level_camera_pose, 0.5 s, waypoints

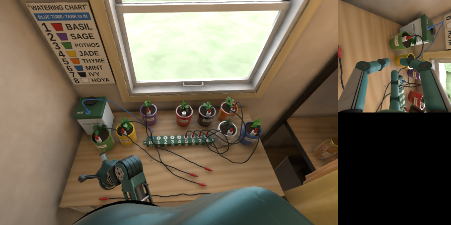R -254 669 262, -42 66 62, 50 -40 77, 28, tips 0 -22 153, 20 11 152, -20 11 152. Base. Head -40 52. Camera 874, 0 78 62, 100 0 0
R437667315458566562550460577028t500500500i500500500m500500500 B500500500 E500500

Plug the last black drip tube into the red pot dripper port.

R435674305447577536573519566028
